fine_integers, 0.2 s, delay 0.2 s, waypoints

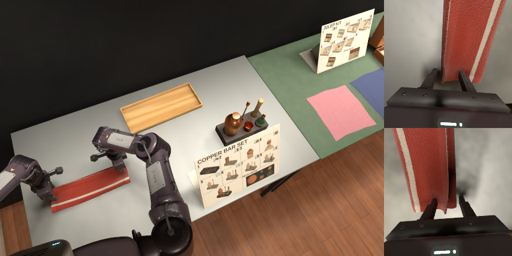R 533 -141 19, -10 0 -99, 99 1 -10, 54. L 533 175 18, -10 0 -99, -99 -1 10, 54. Base. Camera 13 -199 1260, 41 -25 -88, -42 -91 6
53268,-14113,1899,-21608,-21792,1094,5388,53310,17535,1788,21766,-21587,-1121,5357,0,0,0

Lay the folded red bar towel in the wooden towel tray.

53251,-14148,1719,-21709,-21900,950,1384,53281,17539,1529,21781,-21607,-1097,1356,-3,7,1
